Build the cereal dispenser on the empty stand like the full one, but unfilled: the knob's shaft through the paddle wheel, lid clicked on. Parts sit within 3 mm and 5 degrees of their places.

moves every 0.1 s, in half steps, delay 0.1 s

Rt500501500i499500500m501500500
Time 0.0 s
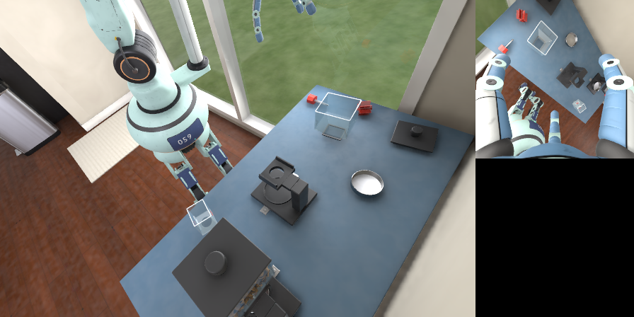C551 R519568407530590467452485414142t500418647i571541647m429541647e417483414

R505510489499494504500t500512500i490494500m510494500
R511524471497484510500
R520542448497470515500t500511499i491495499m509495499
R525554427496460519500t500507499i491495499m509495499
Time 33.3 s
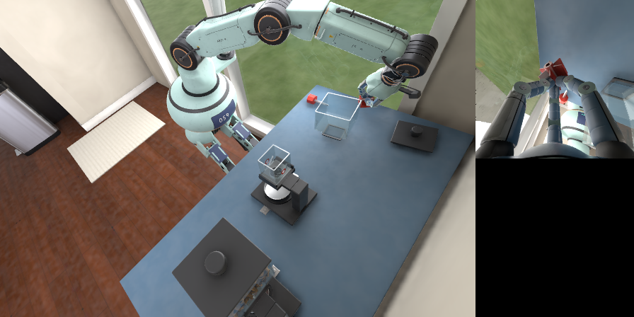C551 R581646412494586551410517461001t500492646i509505647m493503646e512572421

R462392471496464478500
R452396461495456472500i490492494m508499496
R444398455493450468500t500506497i489491493m509499495
R439406452491444467500t500507496i488491492m510498494
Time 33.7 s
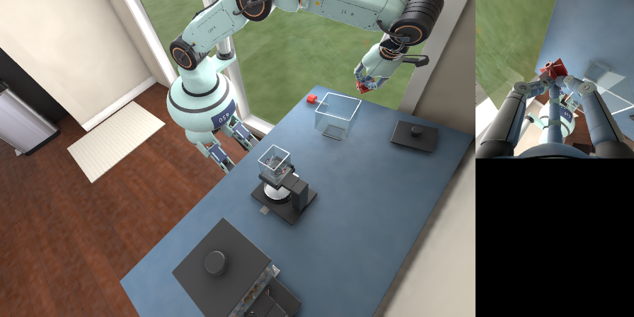C551 R573623405496588547429530437001t500492646i509505647m493503646e504554422

R432410447488438465500t500508496m511498495
R428416442487434464500m510498495
R427424441484432464500
R425434440479432468500
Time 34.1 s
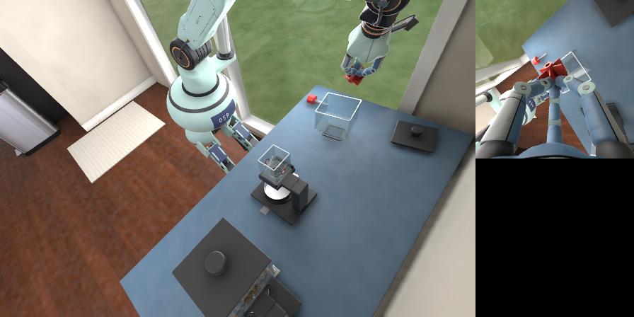C551 R558604393502592538475537411000t500492646i509505647m494503646e490538423

R425440440474432472500
R423448439471430475500
R419456435472430478500
R412466430471430482500
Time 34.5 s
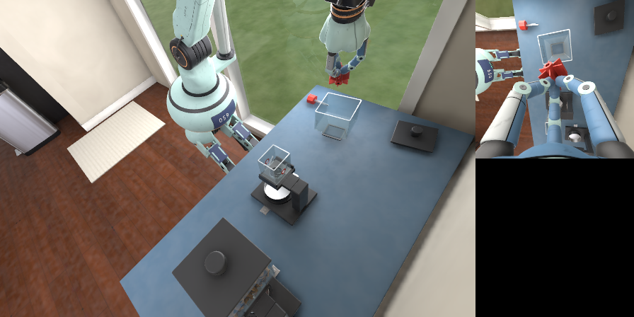C551 R542592378508597522530519407000t500492646i509505647m494503646e477526426

R410476426469428485500
R408490425471430489500
R407502424471434492500
R407518424472440495500
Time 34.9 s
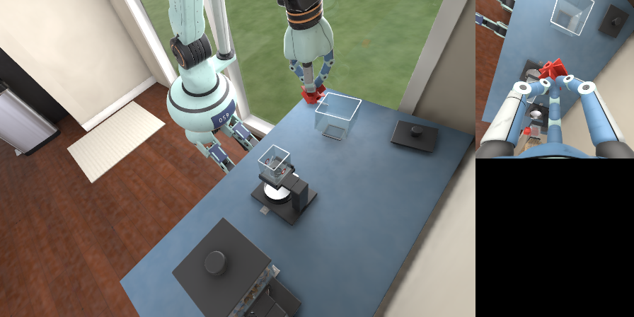C551 R522588362512599507574495433000t500492646i509505647m494503646e465519430

R409530428474446499500t501507496i488490492m510499495
R416544431479454502500
R428554439485464504500
R448558456491474506500i487493493m510494494
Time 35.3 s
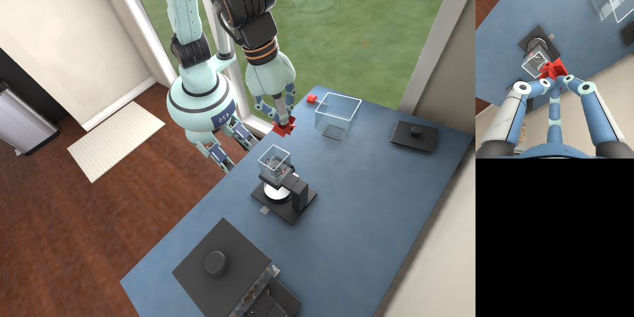C551 R503595346514599495593485467000t500492646i509505647m494503646e459517429

R470554474495484507500
R488534489
Rt500507497i489494494m509496495
Rt500505497i491495495m507498496
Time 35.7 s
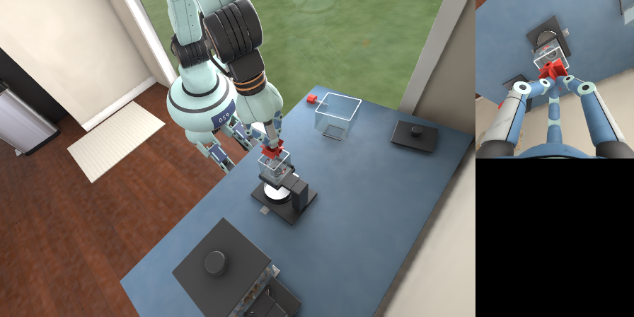C551 R497604341512599494597487477000t500492646i508505647m493503646e459519425

R500500500
Ri491494495
hold
hold
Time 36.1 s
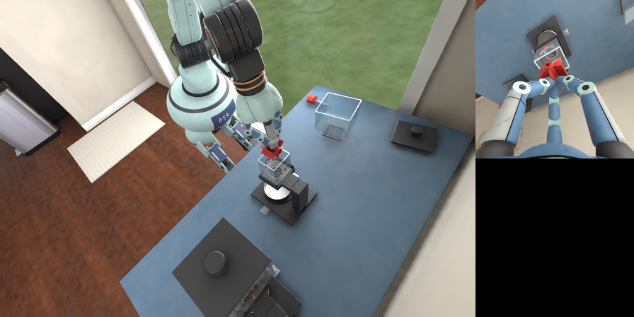C551 R497604341512599493597487477001t500492646i509505647m493503646e459519425

R500512500501498498500
R498524499504498498500
R498530499
R498530499503500500500
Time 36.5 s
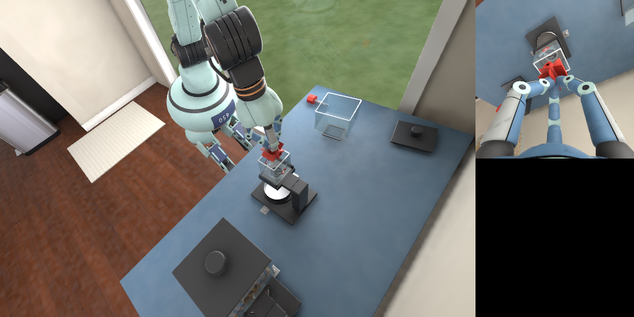C551 R496607341513599495597487478001t500492646i509505647m493503646e459520424

R500532500
R500534500
R500538500
R500538500
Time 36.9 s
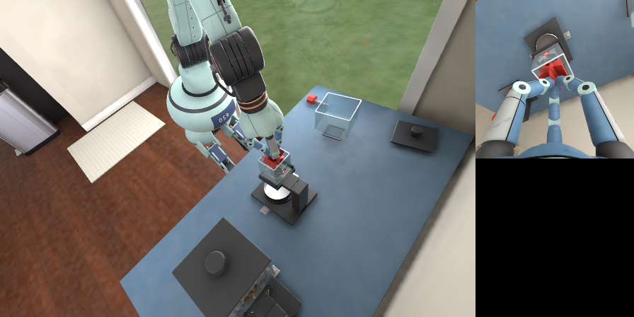C551 R496615341513599496597487478001t500492646i509505647m493503646e460521421

R500532500
R500524500
R500514500
hold
